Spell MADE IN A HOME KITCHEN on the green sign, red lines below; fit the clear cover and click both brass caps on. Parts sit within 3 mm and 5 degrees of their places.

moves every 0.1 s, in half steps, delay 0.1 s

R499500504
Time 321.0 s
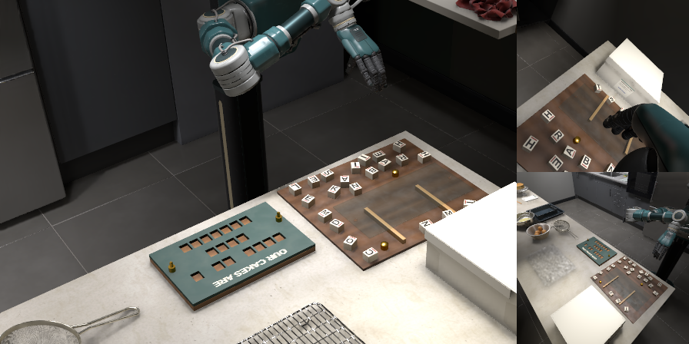C534 R550757717500600501564501423096t515488623i521606624m504606625r487607622l472604602e469732691

Rm500498500
Ri498500500m500481499r500489501l500498501
Ri496500500m500456485r500458494l502476507
Ri495500500m502445462r502437467l506446496
Rm502459456r503449447l507439468
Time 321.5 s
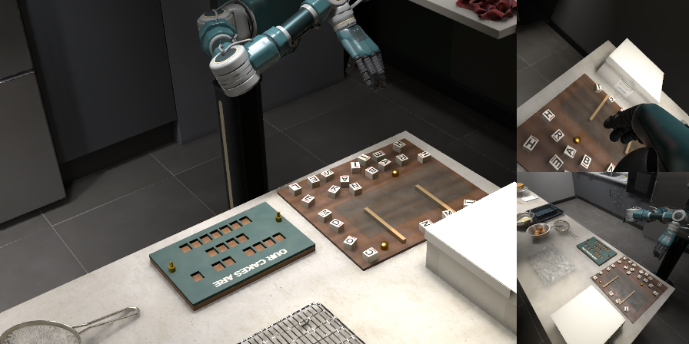C534 R550757718500600501564501423086t515488623i518605624m504572617r487577620l473589608e469732691

Ri498500500m502482469r502476457l505461455
Rl501488464
Rm500499494r500500496l500500486
Rm500500495r500500498l501500497
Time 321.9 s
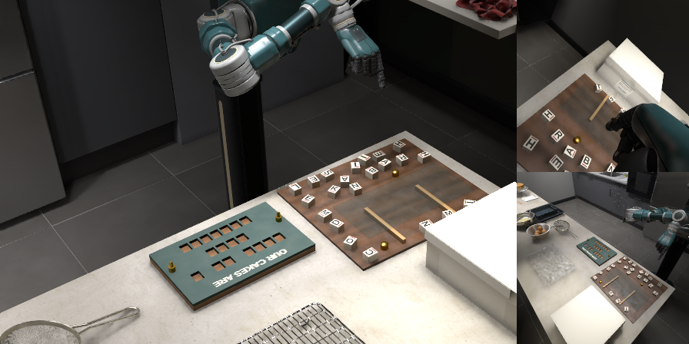C534 R550757718500600501564501423072t515488623i516605624m506544579r490539571l478538564e469732691

R502496502r500500498l501500498
R502486502r500500498e498490500
R499474504r500500498e498478500
R499464504r500500498l500501499e498466500
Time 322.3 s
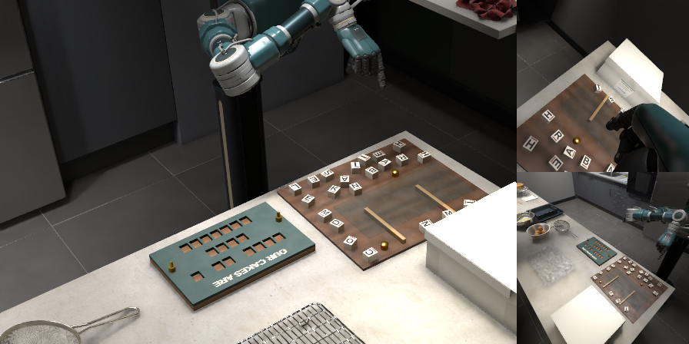C534 R550755717500600501564501423072t515488623i516605624m506544574r490539569l479538561e469729691

R499456504e498460500
R501448504r500501499l500501499e500456500
R501450504r500501499e500456500
R501454504e498456500
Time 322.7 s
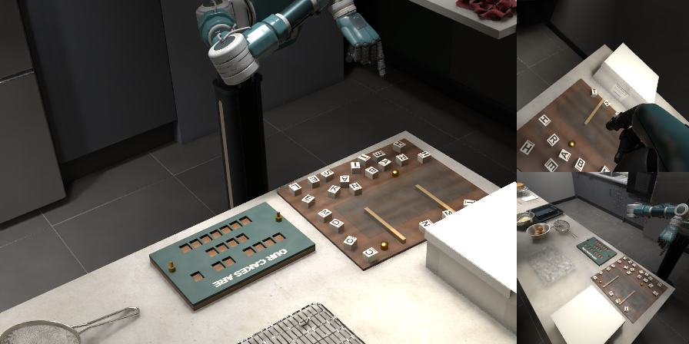C534 R550746718500600501564501423072t515488623i516605624m506544574r490539567l479539560e469720691

R500460502e496460499
R500462502e496464499
R500466502e498468500
R499468504e498470498
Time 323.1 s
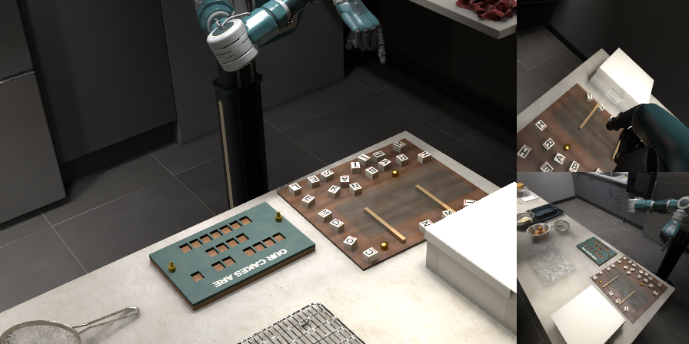C534 R550738717500600501564501423072t515488623i516605624m506544574r490540567l479539560e469712691

R499458504e498462498
R499452504e498454500
R501452504e498454500
R501458504e498460500
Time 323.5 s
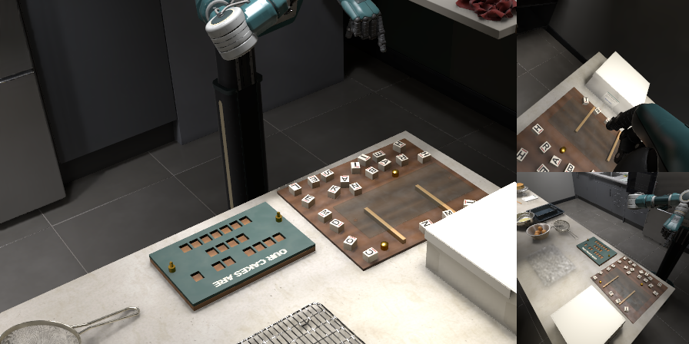C534 R550729717500600501564501423072t515488623i516605624m506544574r490540567l479539560e469704691

R501462504e498464500
R499464504e498466500
R499464504e498466498
R499458504e498460498
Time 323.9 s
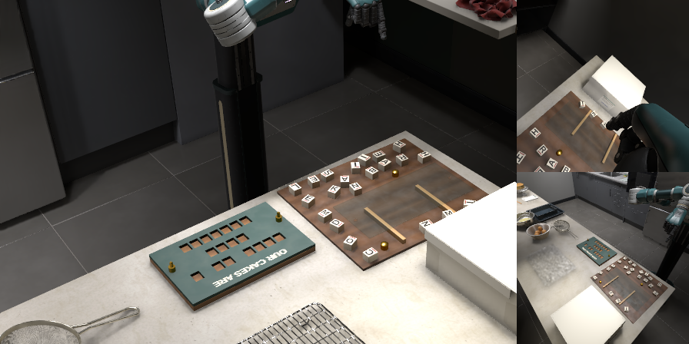C534 R550722717500600501564501423072t515488623i516605624m506544574r490540567l479539560e469696691

R499452504e498454500
R501452504e498454500
R501458504e498460500
R501468504e498468498
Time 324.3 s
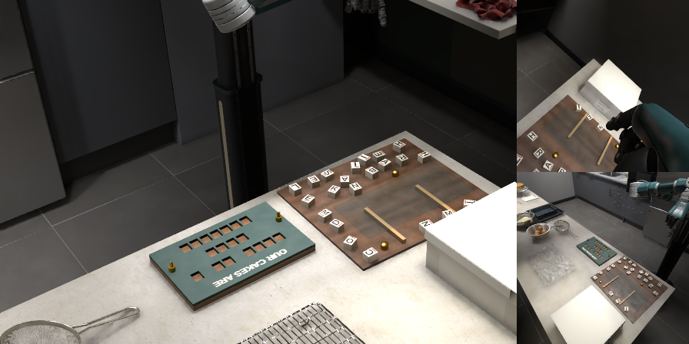C534 R550713717500600501564501423072t515488623i516605624m506544574r490540567l479539560e469689691

R499478504e496476497
hold
hold
hold
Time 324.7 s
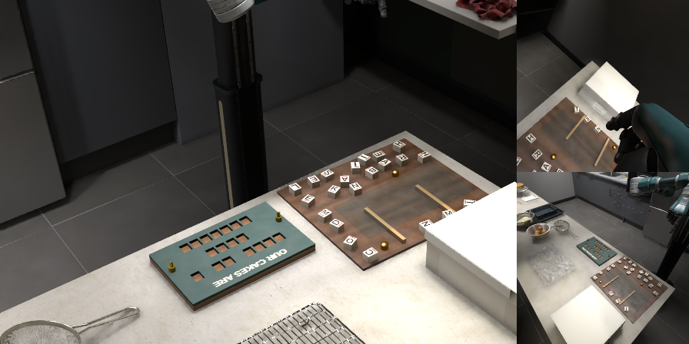C534 R550709718500600501564501423072t515488623i516605624m506544574r490540567l479539560e469683691

hold
hold
hold
B505502495
B512504487
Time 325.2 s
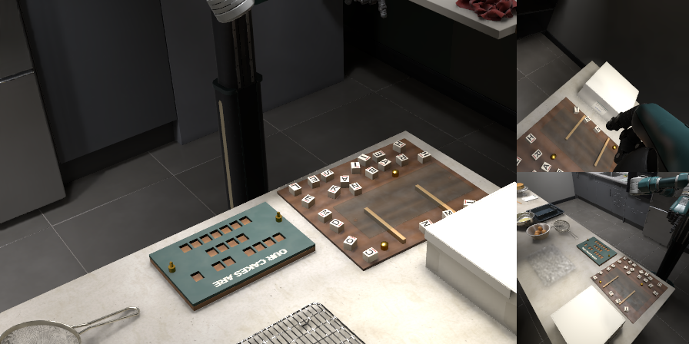C534 R550709717500600501564501423072t515488623i516605624m506544574r490540567l479539560e469684691

B522507476
B531509468
B539512460
B545514454
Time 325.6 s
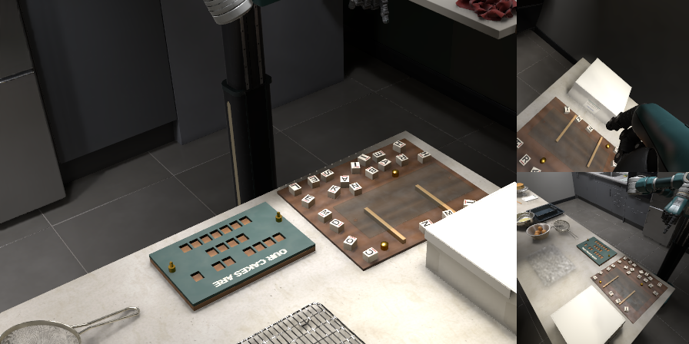C534 R551709707500600501558500419072t515488623i516605624m506544574r490540567l479539560e469684687

B549515449
R499498504 B551514446
B551514446
B550514448
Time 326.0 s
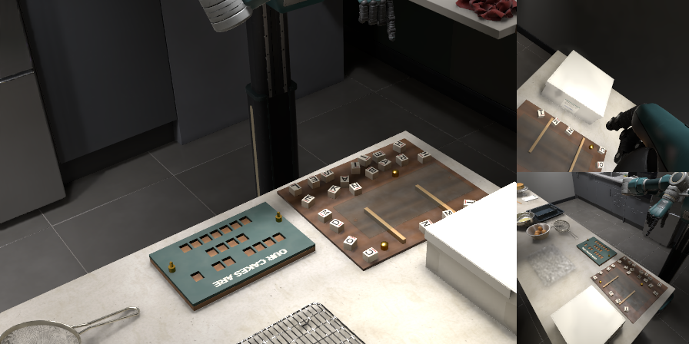C534 R553709682500600501544501410072t515488623i516605624m506544574r490540567l479539560e467684675

B546513452
B541512457
B534510464
B526508473
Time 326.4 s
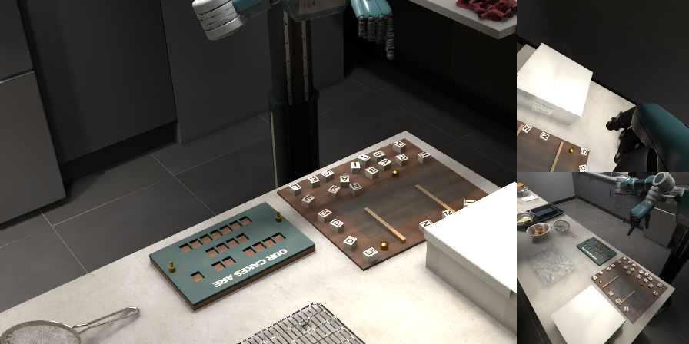C534 R551709664501600501534501406072t515488623i516605624m506544574r490540567l479539560e465684668

B517505482
hold
hold
hold
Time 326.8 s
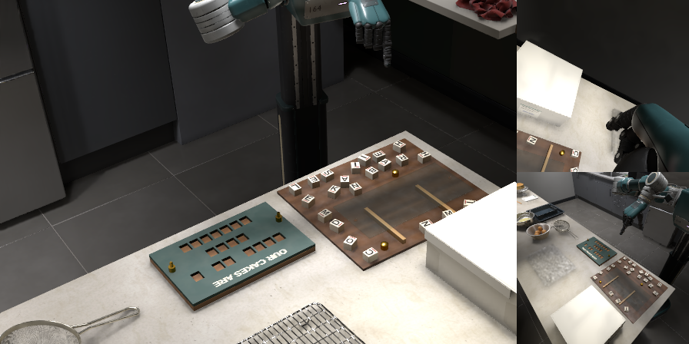C534 R549709658501600501530501404072t515488623i516605624m506544574r490540567l479539560e464683665

hold
hold
hold
hold
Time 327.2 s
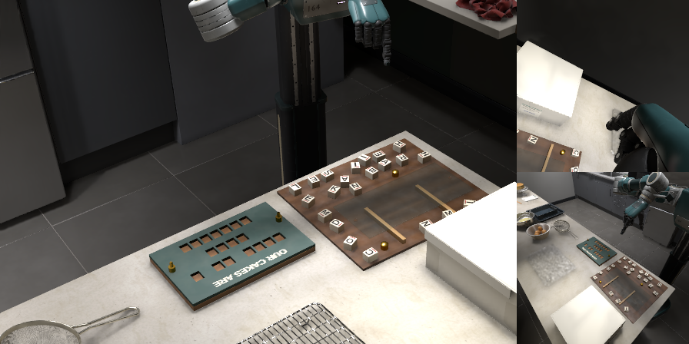C534 R549709658501600501530501405072t515488623i516605624m506544574r490540567l479539560e464684665

hold
hold
R501500504
R505504507502500498500
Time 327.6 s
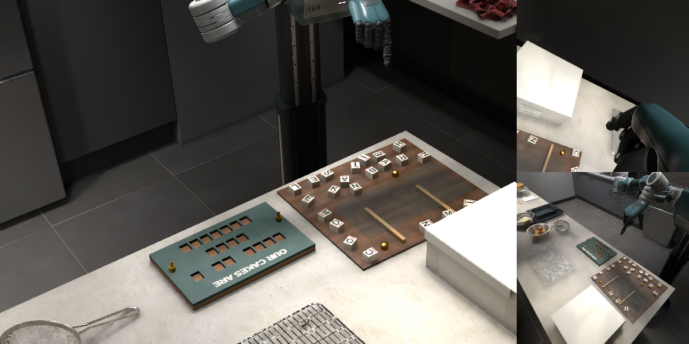C534 R549709658501600501530501405072t515488623i516605624m506544574r490540567l479539560e464684665

R509510511508498497500
R511518520515496496500e494512499
R516528529521496493500e496514499
R519534537528496490500e492516501
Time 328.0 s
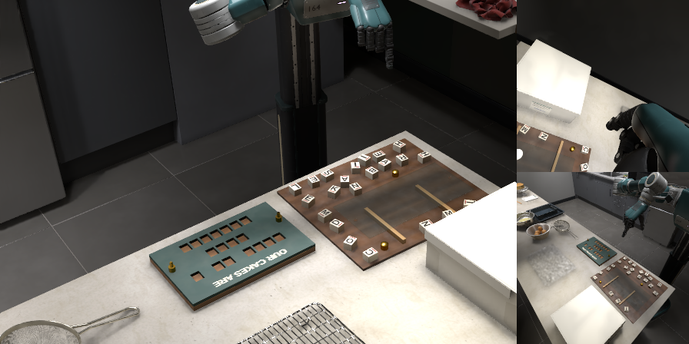C534 R552712662504599510532509406072t515488623i515605624m506544574r490540567l479539560e464686665

R524538548534494489500e492524499
R527540556540494485500e490526501
R529540567549496483500e490530501
R530536575557500480500e490540501
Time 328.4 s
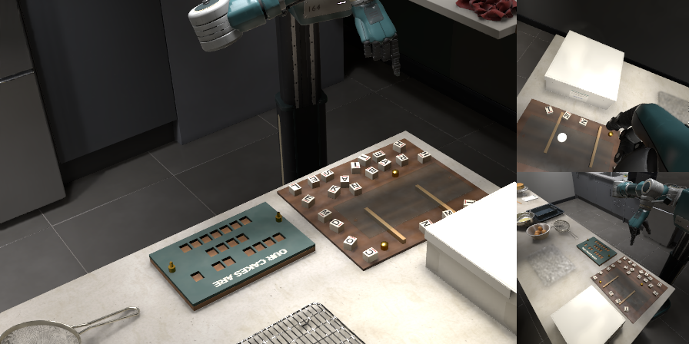C534 R557720673513592537537531412072t515488623i515606624m506544574r490540567l479539560e462690665

R533528583564504479500e486542500
R534520588572508478500e483540504
R534508588578512479500e481546505
R535488582586516478500e481550507
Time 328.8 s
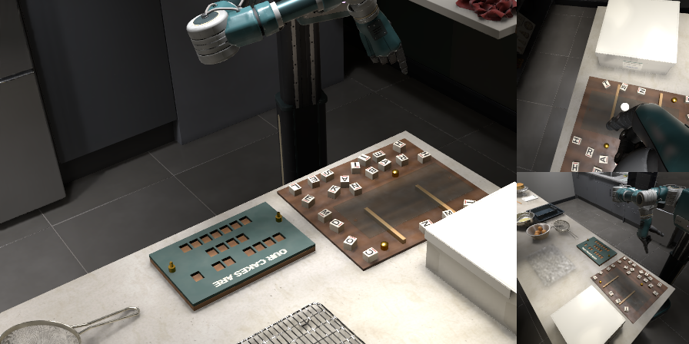C534 R563724689526567570540559430072t515488623i515606624m506544574r490540567l479539560e461696665

R536476574592522478500e481554509
R539464556598530481500e478554511
R540452534603536484500e480552513
R541450508609542489500e477556517
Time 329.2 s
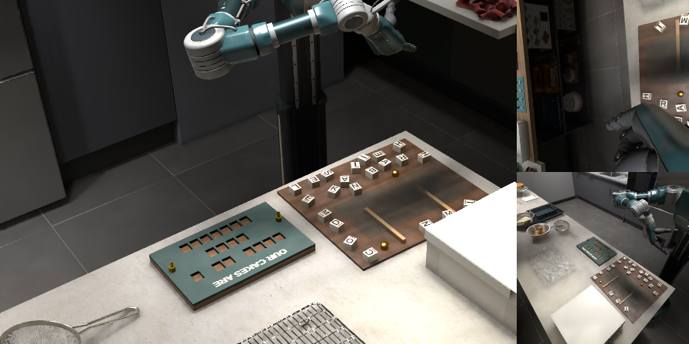C534 R571716703546508589542586470072t515488623i515606624m506544574r490540567l479539560e458706666

R540456477614546494500e475560521
R538468447617550500500e475558523
R532490418620554507500e474556525
R525520394621558513500e472556528
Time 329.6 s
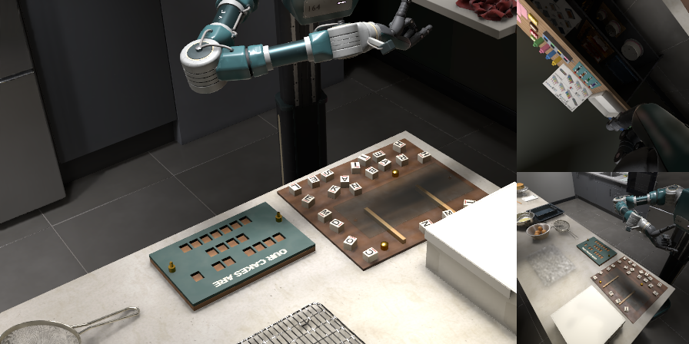C534 R581705692572443540546582534072t515488623i515606624m506544574r490540567l479539560e453719671

R517558381623560519500e474556531
R505596378622560525500e473552533
R492626386621560531500
R484642401617558532500
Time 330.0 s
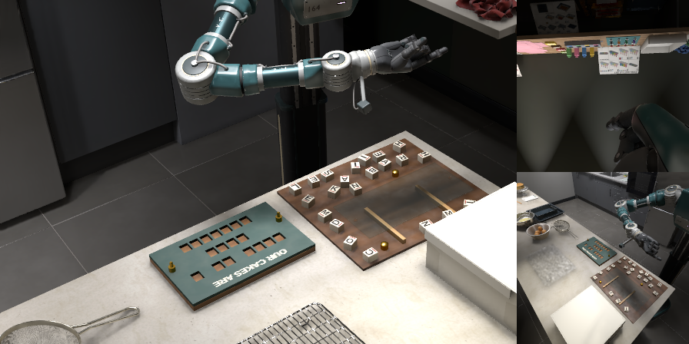C534 R582723664581457460558544568072t515488623i515606624m506544574r490540567l479539560e448729677

R480640425610556534500e492542525
R485622449599550532500e510536516
R493598477586542532500e521530507
R498576500578536531500e532526500
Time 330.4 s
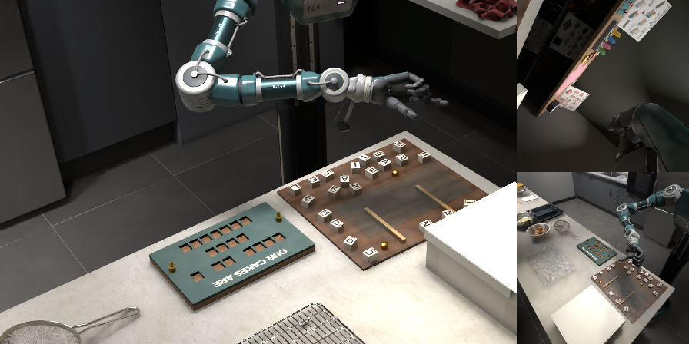C534 R577750651562516423576510564072t515488623i515606624m506544574r490540567l479539560e449737680

R499562522572528532500e535522499
R496554540566520531500e536520499
R494548556562514533500e535518499
R489540567560508535500e535516499
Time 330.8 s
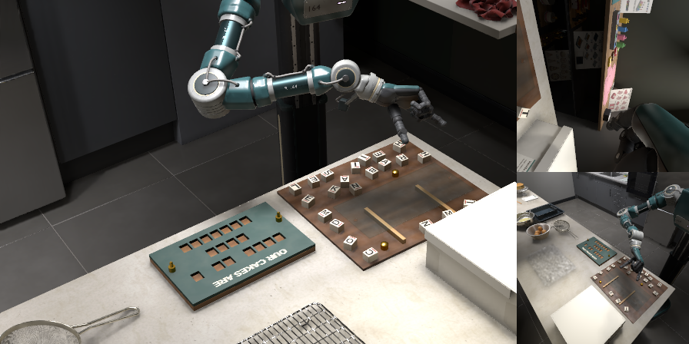C534 R576764658541564435585500553072t515488623i515606624m506544574r490540567l479539560e456741680

R486530575556502534500e535516499
R483522578552498533500e530516500
R481514580546494531500e530514502
R477504578542492530500e526512502
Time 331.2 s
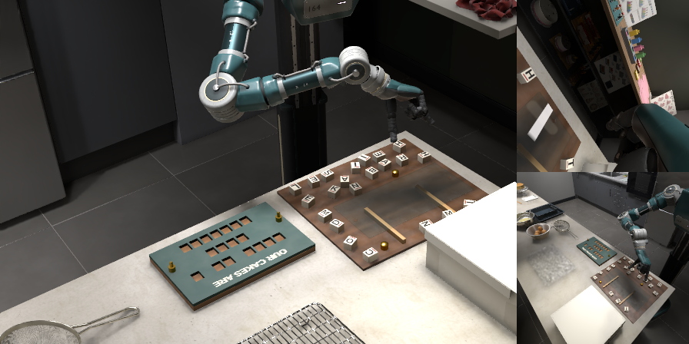C534 R572770674524590464585499553072t515488623i515606624m506544574r490540567l479539560e463745680

R476498571537490527500e524512501
R475494563531488524500e522510501
R476492557527488522500e518508502
R477490549524488519500e518508502
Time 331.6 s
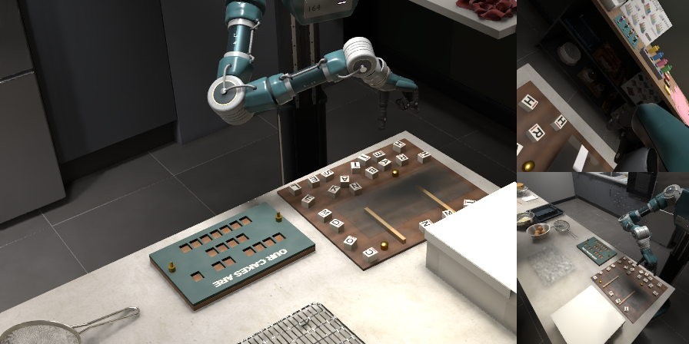C534 R566770688509599487580500560072t515488623i515606624m506544574r490540567l479539560e467747681

R480490542518490515500e514506502
R485492532514492512500e510506501
R489492523509494509500e510502501
R494494515505496507500
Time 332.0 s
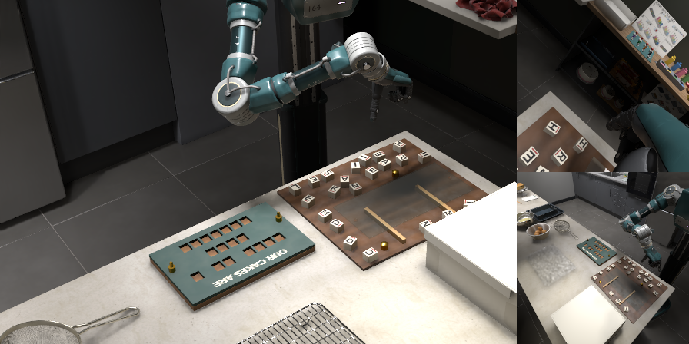C534 R562768695501600499576500565072t515488623i515606624m506544574r490540567l479539560e470748681

R497496508504498503500
hold
hold
hold
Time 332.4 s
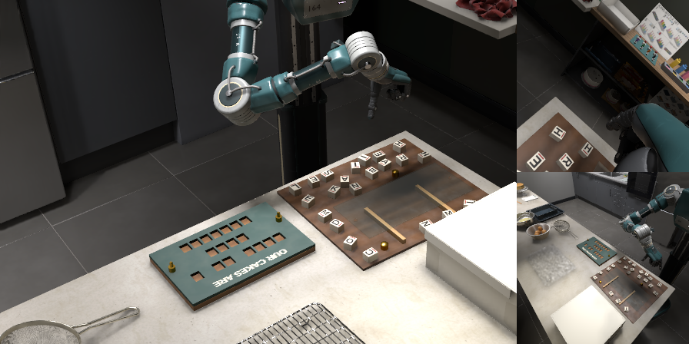C534 R561767696500600501576499565072t515488623i515606624m506544574r490540567l479539560e470748681

hold
hold
R503500505
R503500506
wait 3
